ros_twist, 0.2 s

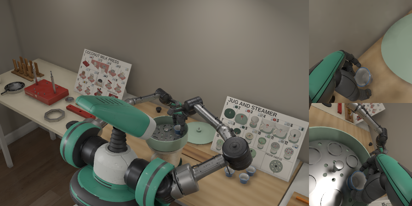R 477 -18 225, 0 1 -100, 50 87 1, 34, tips 14 13 124, 15 81 125, 6 44 74, -10 40 66, -22 39 59. L 777 192 32, -1 -1 -100, -99 15 1, 41, tips 15 -8 124, 15 -85 125, 6 -44 75, -10 -40 66, -21 -39 60. Base. Camera -666 -752 1234, 67 51 -54, 60 -80 -2

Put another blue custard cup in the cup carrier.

right_twist: {linear: {x: 0.000, y: 0.000, z: 0.000}, angular: {x: 0.00, y: 0.00, z: 0.00}}
right_gripper: {position: 0.035}
right_thumb: {thumb_x: 0.000, thumb_y: 0.000, thumb_z: 0.000}
right_index: {index_x: 0.000, index_y: 0.000, index_z: 0.000}
right_middle: {middle_x: 0.000, middle_y: 0.000, middle_z: 0.000}
right_ring: {ring_x: 0.000, ring_y: 0.000, ring_z: 0.000}
right_little: {little_x: 0.000, little_y: 0.000, little_z: 0.000}
left_twist: {linear: {x: -0.001, y: 0.000, z: -0.004}, angular: {x: 0.00, y: 0.00, z: 0.00}}
left_gripper: {position: 0.041}
left_thumb: {thumb_x: 0.000, thumb_y: 0.000, thumb_z: 0.000}
left_index: {index_x: 0.000, index_y: 0.000, index_z: 0.000}
left_middle: {middle_x: 0.000, middle_y: 0.000, middle_z: 0.000}
left_ring: {ring_x: 0.000, ring_y: 0.000, ring_z: 0.000}
left_little: {little_x: 0.000, little_y: 0.000, little_z: 0.000}
cmd_vel: {linear: {x: 0.000, y: 0.000}, angular: {z: 0.00}}
